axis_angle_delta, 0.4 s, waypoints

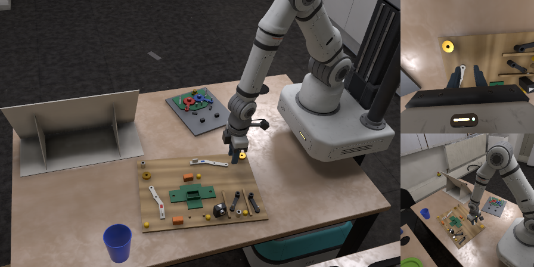R 424 103 70, 0 0 -100, 11 99 0, 30. Base. Camera 895 994 1076, -27 -69 -67, -95 30 6

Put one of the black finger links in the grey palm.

position: -1.3 13.0 -0.7; rotation: 0.03 0.00 -1.00 14.4
base: 0.0 0.0 0.0
